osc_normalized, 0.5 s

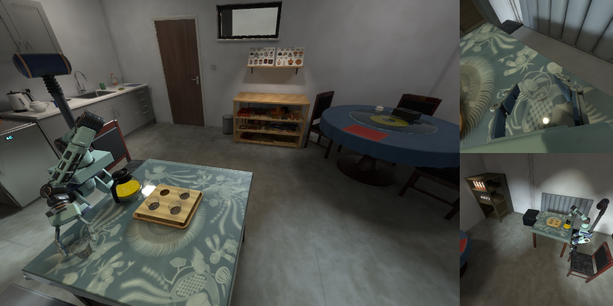R 430 -406 833, 62 -41 -66, -55 -83 0, 88. Base. Camera 1189 -682 1579, -20 83 -52, 97 23 -1

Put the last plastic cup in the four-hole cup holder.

[0.027, -0.016, -0.044, 0.000, 0.000, 0.000, 0.08, 0.000, 0.000, 0.000]
